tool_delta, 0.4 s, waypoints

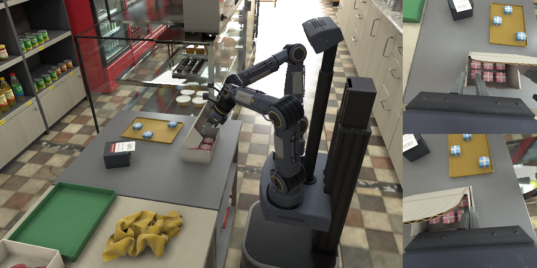R 16 823 1426, -52 84 13, 29 3 96, 1. L -6 781 1240, -53 84 13, 26 2 97, 24. Base. Camera 1661, -2 54 84, 100 3 0

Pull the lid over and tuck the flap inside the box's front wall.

R500500500500501500499 L507505474499499537500 B500500500
